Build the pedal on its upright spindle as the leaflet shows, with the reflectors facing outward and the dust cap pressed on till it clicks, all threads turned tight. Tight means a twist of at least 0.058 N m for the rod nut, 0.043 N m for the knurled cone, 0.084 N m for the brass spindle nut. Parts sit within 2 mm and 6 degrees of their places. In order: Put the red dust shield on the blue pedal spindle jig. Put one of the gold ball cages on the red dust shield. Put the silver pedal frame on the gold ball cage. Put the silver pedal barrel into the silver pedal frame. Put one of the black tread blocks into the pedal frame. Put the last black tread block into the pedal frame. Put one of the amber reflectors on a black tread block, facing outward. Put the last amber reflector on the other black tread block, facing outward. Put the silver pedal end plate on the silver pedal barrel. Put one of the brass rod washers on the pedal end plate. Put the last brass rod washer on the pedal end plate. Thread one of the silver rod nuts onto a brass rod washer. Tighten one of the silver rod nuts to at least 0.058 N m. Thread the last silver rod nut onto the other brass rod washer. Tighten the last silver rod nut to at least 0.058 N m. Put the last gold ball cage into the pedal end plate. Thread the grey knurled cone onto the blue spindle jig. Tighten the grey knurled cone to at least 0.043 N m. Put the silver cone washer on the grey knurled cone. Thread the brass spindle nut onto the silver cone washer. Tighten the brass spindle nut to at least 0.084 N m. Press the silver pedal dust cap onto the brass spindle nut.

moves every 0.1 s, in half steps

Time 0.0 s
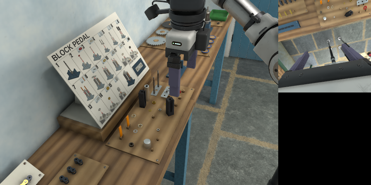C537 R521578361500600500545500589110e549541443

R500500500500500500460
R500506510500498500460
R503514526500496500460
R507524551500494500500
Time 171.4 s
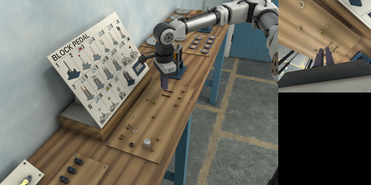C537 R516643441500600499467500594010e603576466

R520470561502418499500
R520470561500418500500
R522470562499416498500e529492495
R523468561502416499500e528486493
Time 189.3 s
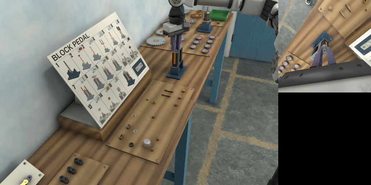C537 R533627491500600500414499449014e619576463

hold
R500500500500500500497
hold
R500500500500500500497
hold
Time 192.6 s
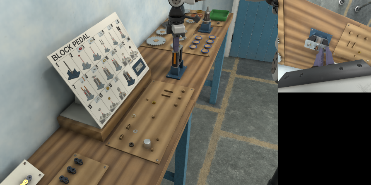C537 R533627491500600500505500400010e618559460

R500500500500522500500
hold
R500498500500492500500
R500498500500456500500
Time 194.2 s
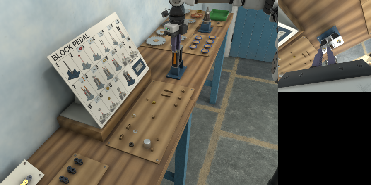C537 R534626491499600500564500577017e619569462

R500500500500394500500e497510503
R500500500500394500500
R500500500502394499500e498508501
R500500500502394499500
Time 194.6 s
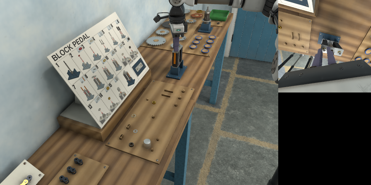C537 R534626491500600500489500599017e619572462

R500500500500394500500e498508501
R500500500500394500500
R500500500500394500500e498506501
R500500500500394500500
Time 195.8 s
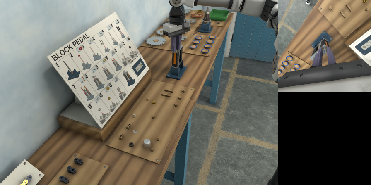C537 R533627491499600500414499449017e619577463

hold
R500500500500502500495
hold
hold
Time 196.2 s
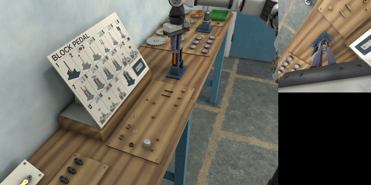C537 R533627491499600500414499450017e619577463

hold
hold
R500500500500500500497
hold
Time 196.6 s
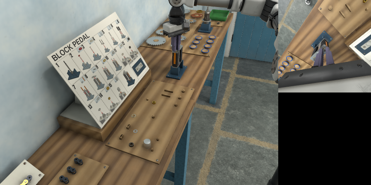C537 R533627491500600500414499450010e619577463

R500500500500500500497
R500500500500506500500
R500500500500544500500e502492499
R500500500500584500500
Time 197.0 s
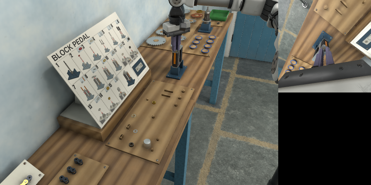C537 R533627491499600500404499470010e619576463

R500500500500602500500e500496500
R500500500500606500500
R500500500500608500500e502490499
R500500500500608500500
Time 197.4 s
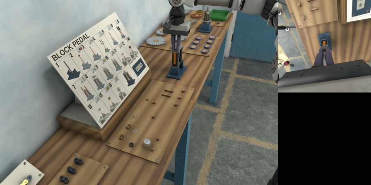C537 R534627491500600500412500548010e619575463

R500500500500606500500e502492499
R500500500500606500500
R500500500500606500500e497488500
R500500500500606500500
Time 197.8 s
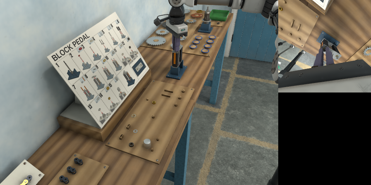C537 R534627491500600500474500597010e619573463

R500500500500606500500e497488500
R498500501500606500500
R498500501501606502500e503488497
R500500500501606502500
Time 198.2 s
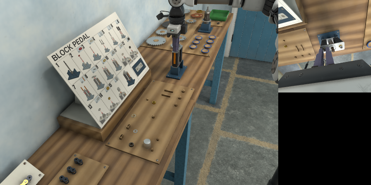C537 R533627491500600500543500591010e619571462

R500500500500608500500e499486498
R500500500500608500500
R500500500500606500500e499488498
R500500500501606502500
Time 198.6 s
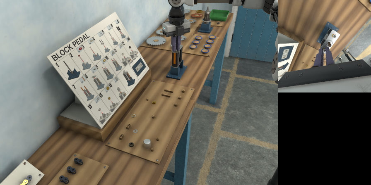C537 R533627490500600500598500522010e619568462

R500500500501606502500e500484497
R500500500500606500500
R498500501498606501500e496484498
R498500501500606500500
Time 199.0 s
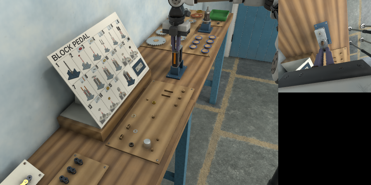C537 R533627491500600500589500454010e619565462

R501500502501606502500e500484497
R501500502501606502500
R501500502500608500500e499482496
R500500500500600500507
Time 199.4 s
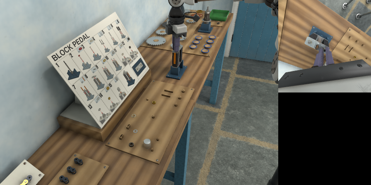C537 R533627491500600500518500402010e618562461

R500500500500562500500
hold
hold
hold
hold
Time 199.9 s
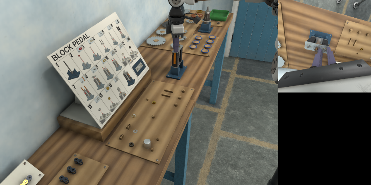C537 R533627491500600500501500400017e618561461

R500500500500494500500
R500498500500456500500e498502501
R500498500500414500500
R500498500500396500500e503514503
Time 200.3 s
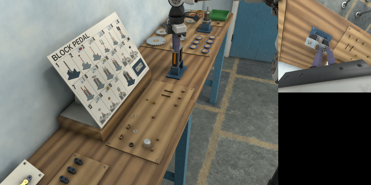C537 R533627491500600500533500406017e618562461

R500500500500394500500
R500500500500394500500e504514502
R500500500500394500500
R500500500500394500500
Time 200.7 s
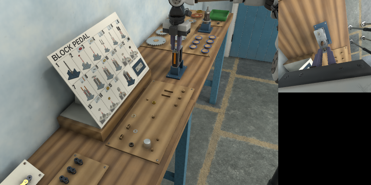C537 R533627491500600500591500458017e619565462

R500500500500394500500e501512502
R500500500502394499500
R500500500502394499500
R499500498499394498500e497510503
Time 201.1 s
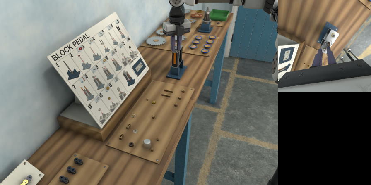C537 R534627491500600500593500537017e619569462

R500500500499394498500
R500500500500394500500e497510503
R500502500500394500500
R500500500500394500500e498508501
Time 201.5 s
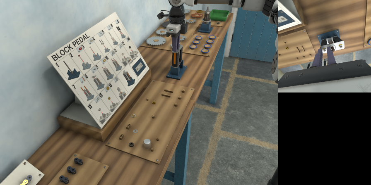C537 R533627491500600500538500592017e619571462

R500500500500394500500
R500500500500394500500e498506501
R500500500500394500500
R500500500502394499500e498506501
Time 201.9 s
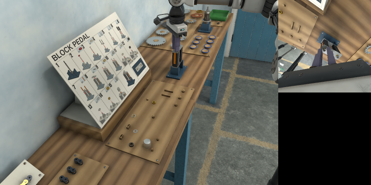C537 R533627491500600500469500595017e619573463

R500500500502392499500
R500500500500392500500e500504500
R500500500500394500500
R500500500500394500500
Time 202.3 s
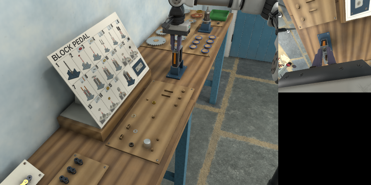C537 R533627491500600500406500534017e619575463

R500500500500394500500e498508501
R500504500500394500500
R500504500500402500500e500500500
R500502500500438500500
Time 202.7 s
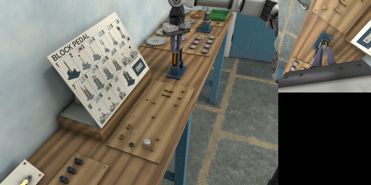C537 R533627491499600500409499458017e619576463

hold
hold
R500500500500500500500
hold
R500500500500500500493
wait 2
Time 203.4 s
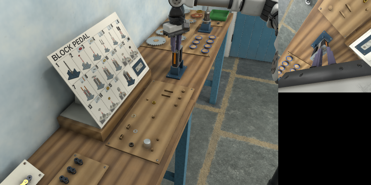C537 R533627491499600500414500449017e619576463

hold
R500500500500500500497
hold
R500500500500508500497
